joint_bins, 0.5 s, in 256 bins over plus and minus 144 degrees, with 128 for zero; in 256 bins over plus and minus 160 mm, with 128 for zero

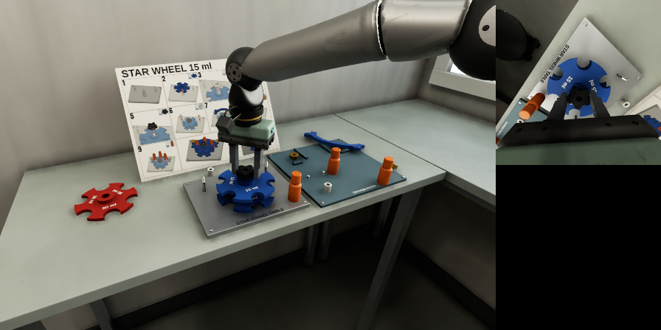R joints 9 54 18 58 -15 70 -105, 716 -3 78, 0 0 -100, 92 38 0, 42. Torso joints 507. Base. Camera 336 399 422, 58 -63 -51, -73 -68 0

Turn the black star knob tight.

127 128 127 128 129 128 134 74 128 128 128 128
